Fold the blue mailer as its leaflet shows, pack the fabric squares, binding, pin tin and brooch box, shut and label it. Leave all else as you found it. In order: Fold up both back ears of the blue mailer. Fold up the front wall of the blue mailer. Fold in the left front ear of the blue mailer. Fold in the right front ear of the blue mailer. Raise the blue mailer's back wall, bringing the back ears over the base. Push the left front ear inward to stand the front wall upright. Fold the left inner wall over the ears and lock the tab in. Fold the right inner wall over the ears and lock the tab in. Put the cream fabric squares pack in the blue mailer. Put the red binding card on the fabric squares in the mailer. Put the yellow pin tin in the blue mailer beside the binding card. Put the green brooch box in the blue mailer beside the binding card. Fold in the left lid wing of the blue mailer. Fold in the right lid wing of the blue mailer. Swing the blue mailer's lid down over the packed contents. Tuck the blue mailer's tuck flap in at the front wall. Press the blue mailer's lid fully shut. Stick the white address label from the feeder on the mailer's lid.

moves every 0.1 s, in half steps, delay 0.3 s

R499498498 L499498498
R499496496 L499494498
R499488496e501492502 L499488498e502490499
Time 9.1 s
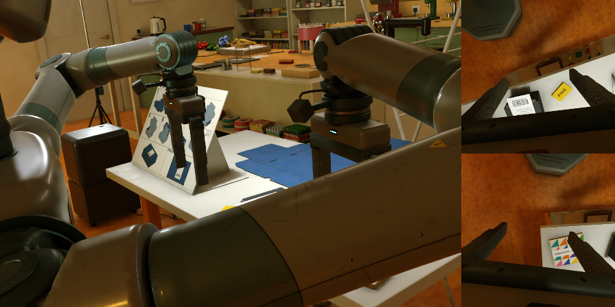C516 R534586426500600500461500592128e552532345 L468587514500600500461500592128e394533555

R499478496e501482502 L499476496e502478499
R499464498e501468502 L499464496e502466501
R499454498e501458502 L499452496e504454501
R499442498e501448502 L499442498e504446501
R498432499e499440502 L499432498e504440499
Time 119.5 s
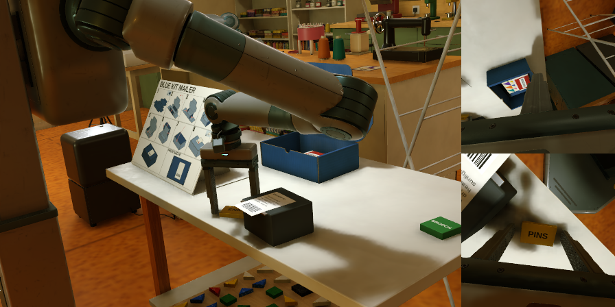C516 R489624543501600504407500536096e542549476 L529575676550581470579473555000e412509677

R498498499500500500470
hold
hold
hold
R502488499
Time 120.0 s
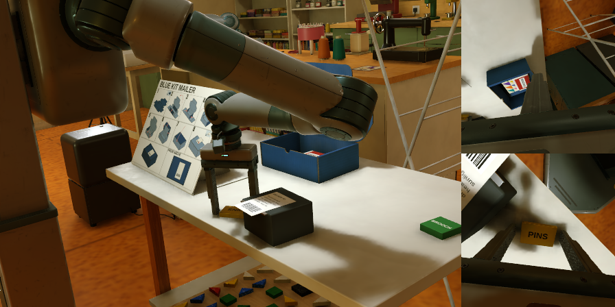C516 R489624543501600504407500536076e542549476 L529575676550581470579473555000e412509677

R502468501500500500496
R513448511500504500500
R528440525500508500500
R550442546500514500500
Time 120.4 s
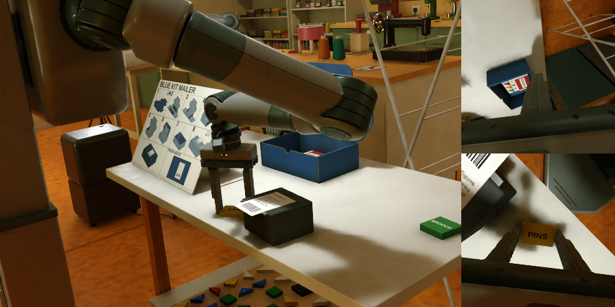C516 R489624543501600504407500536069e542549476 L529575676550581470579473555000e412509677

R571454567500524500500
R587466581500532500500e514462534
R596474589500538500500e510466541
R599474594501542498500
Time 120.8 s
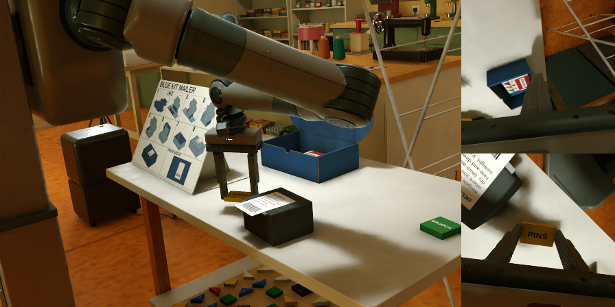C516 R494615547501600503408500540069e545544478 L529575676550581470579473555000e412509677

R600474596501544498500
R596470597501546498500
R591466601502544499500
R577460605502542499500
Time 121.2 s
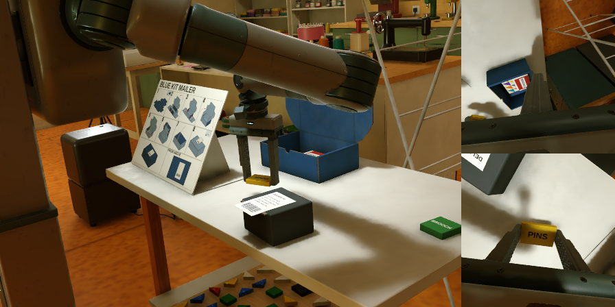C516 R509611562502600502419500558069e546538484 L529575676550581470579473555000e412509677

R565454611502538499500
R552452618501530498500e483468601
R543456623501520498500e475466611
R535464629501512498500e467466617
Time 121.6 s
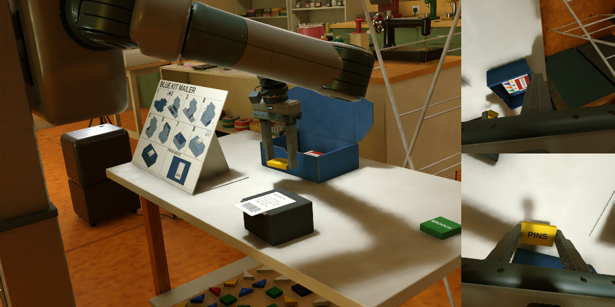C516 R523606578502600502435500576069e546535493 L529575676550581470579473555000e412509677

R529474631
R521486631
R509496626
R500504610
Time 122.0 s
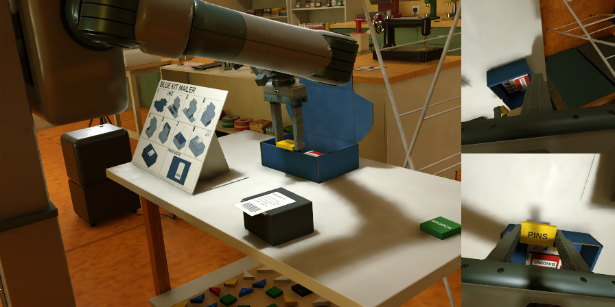C516 R530600598503600501444500583069e543530510 L529575676550581470579473555000e412509677

R493506585
R492506554
R494504529
hold
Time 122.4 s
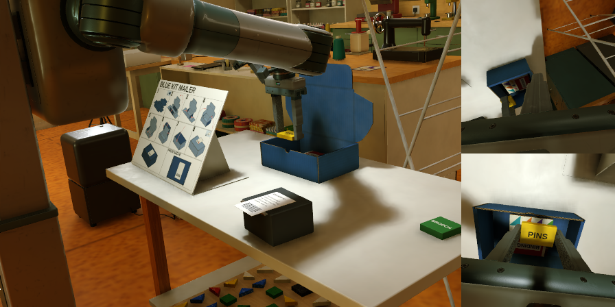C516 R532599617502600501445500583069e534527529 L529575676550581470579473555000e412509677

R498500501
hold
hold
R497508497501498502500
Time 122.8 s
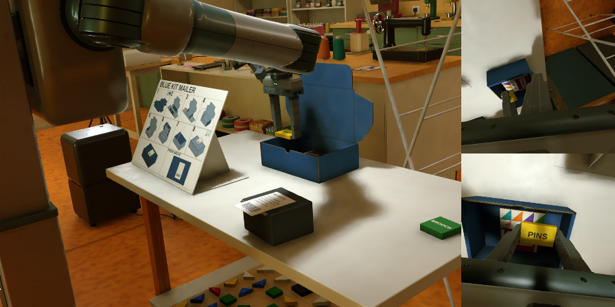C516 R532600623503600502445500583069e529527536 L529575676550581470579473555000e412509677

R499522496
R499544496501496502500
R499562498
R499574498e476534511
R498576499e474534511
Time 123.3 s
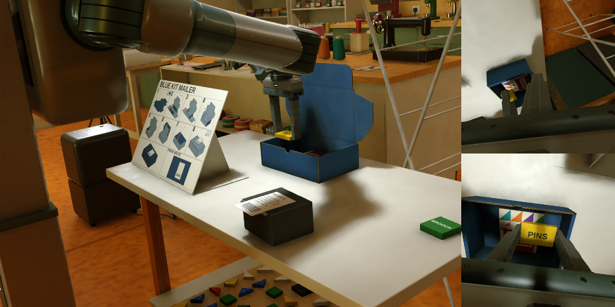C516 R531602623503600502444500583069e529528536 L529575676550581470579473555000e412509677

R499566498e476528511
R499554496
R499536496
R499522496
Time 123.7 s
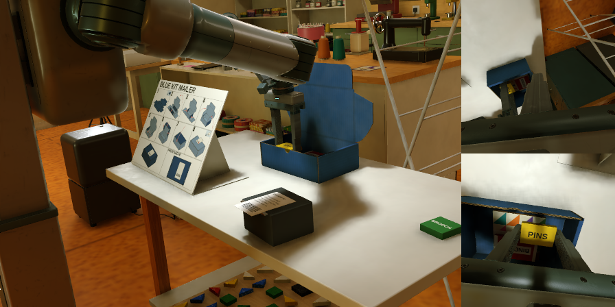C516 R531612623502600502443500582069e526533537 L529575676550581470579473555000e412509677

hold
hold
hold
hold
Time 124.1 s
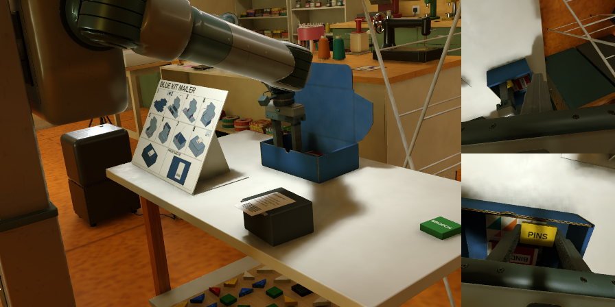C516 R531620623502600502443500582069e524536537 L529575676550581470579473555000e412509677

hold
hold
R499496496
hold
hold
R499496496500500500510
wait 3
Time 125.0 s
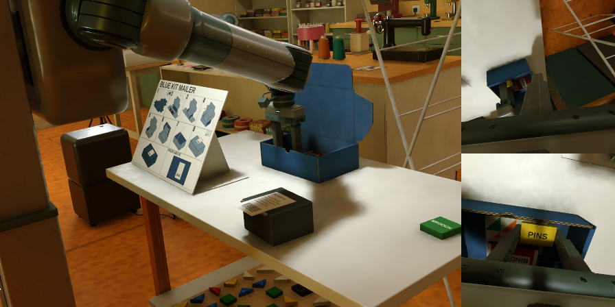C516 R531620623502600502443500582069e524537537 L529575676550581470579473555000e412509677

R499494498
R499476498
R499450496
R499420496
R500402494
R506398484
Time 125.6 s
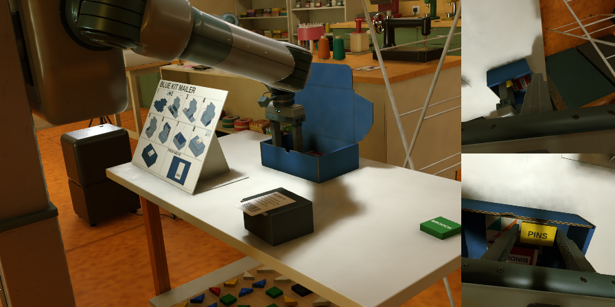C516 R531620623502600502443500582079e524536537 L529575676550581470579473555000e412509677

R514408467499500498500e538454473
R529434440501502498500e551468446
R541460411501504498500
R554482389501506498500
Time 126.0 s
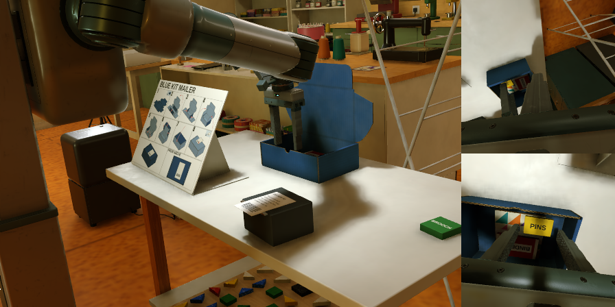C516 R532607622502600502443500582079e528530536 L529575676550581470579473555000e412509677

R558494375
R561500370501506498500
R562504368e551504371
R562506368501506498500e545500371
